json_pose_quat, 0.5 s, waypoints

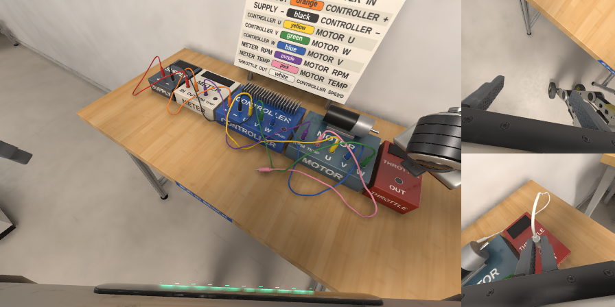R 341 -404 152, 31 -66 -68, -90 -43 0, 11. L 294 429 215, 20 -3 -98, -15 -99 0, 110. Base. Head 2 54. Camera 113 2 483, 58 2 -81, 3 -100 0
{"right": {"position": [0.341, -0.404, 0.152], "rotation": [0.214, 0.776, -0.490, 0.335], "gripper": 0.011}, "left": {"position": [0.294, 0.429, 0.215], "rotation": [0.009, 0.992, -0.073, 0.099], "gripper": 0.110}, "base": [0.000, 0.000, 0.000], "head": [0.034, 0.950]}

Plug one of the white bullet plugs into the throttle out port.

{"right": {"position": [0.344, -0.405, 0.100], "rotation": [0.215, 0.780, -0.467, 0.357], "gripper": 0.000}}
